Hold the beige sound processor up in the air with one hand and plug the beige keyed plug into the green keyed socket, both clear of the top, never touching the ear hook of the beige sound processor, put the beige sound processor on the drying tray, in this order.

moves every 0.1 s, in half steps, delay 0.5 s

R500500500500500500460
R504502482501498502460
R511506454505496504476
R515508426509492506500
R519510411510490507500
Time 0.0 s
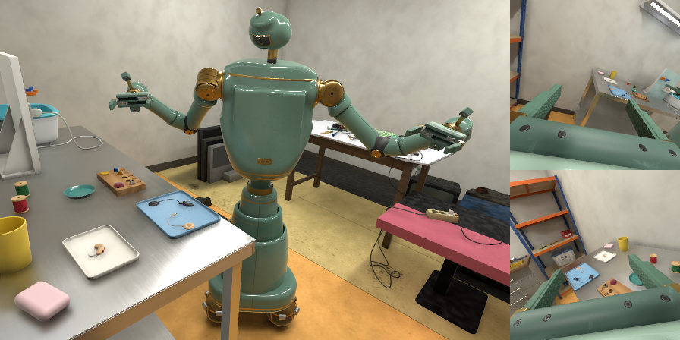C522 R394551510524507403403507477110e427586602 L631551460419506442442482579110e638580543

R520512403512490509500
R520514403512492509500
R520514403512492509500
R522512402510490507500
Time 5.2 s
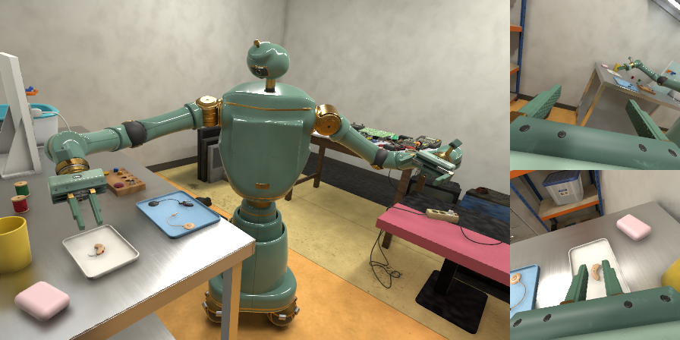C522 R420597389555560442427500431023e400571494 L631576460419506441441482579110e645596553

R503518498
R503514498
R502508499
hold
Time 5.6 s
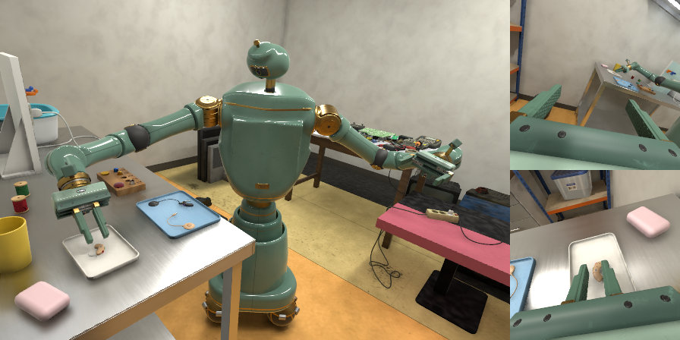C522 R423604389559560446432500427023e404573490 L631576460419506441441482579110e645596553

hold
hold
hold
R502502499
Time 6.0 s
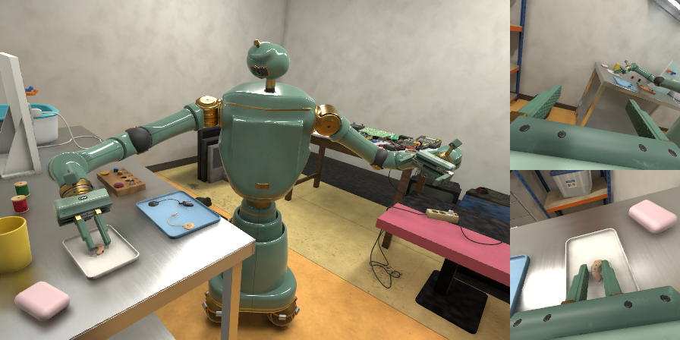C522 R424608388559560446432500426023e406574489 L631576460419506441441482579110e645596553

R502504499
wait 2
R500500500500498500500
R501500502500498500496
hold
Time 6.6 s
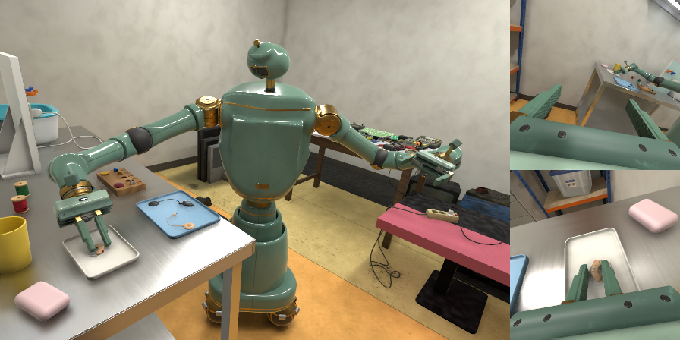C522 R424608388559560446432500426023e406575489 L631576460419506441441482579110e645596553

hold
hold
R498500501500500500497
hold
R500500500500500500493
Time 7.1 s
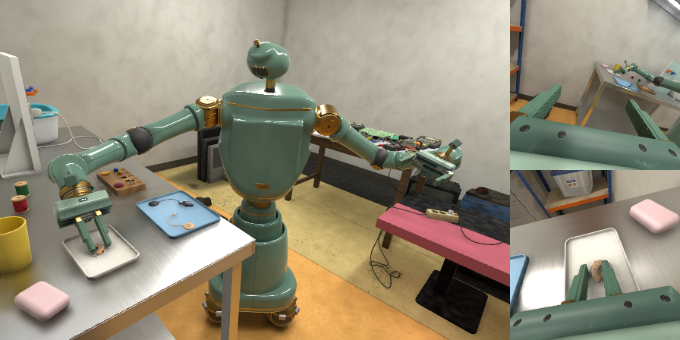C522 R424608388559560446433500426019e407575489 L631576460419506441441482579110e645596553

hold
hold
hold
R500492500500502500500
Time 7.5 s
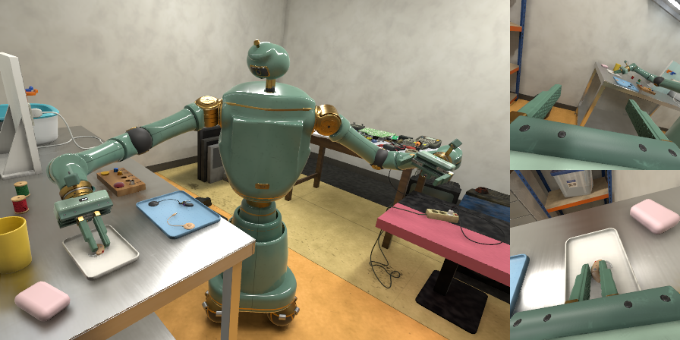C522 R424608388559560446433500426016e406575489 L631576460419506441441482579110e645596553

R500478500500506500492
R502456499500512500500
R504434499500520500500
R516436501500528500500
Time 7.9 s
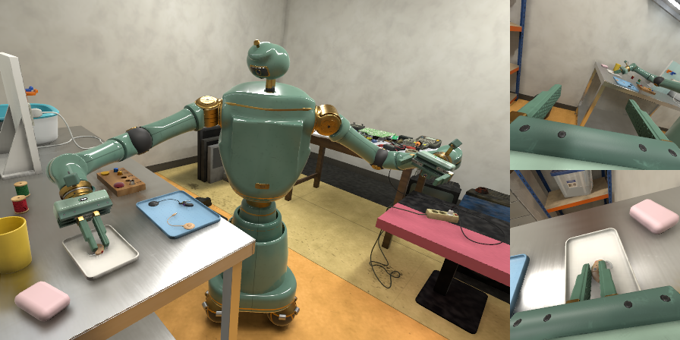C522 R424608388559560446433500426014e406575489 L631576460419506441441482579110e645596553

R531460505500534500500
R546484508499536498500
R553494511499536498500
R554498512499536498500
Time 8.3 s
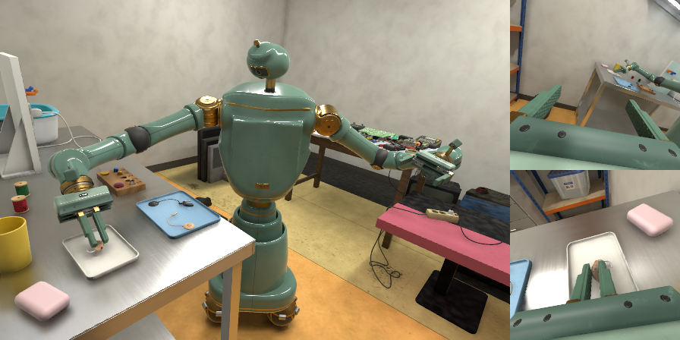C522 R424604388556560444429500429013e404574491 L631576459419506441441482579110e645596553

R556498511499536498500
R554500512499536498500
R553500511499536498500
R553500511500538500500
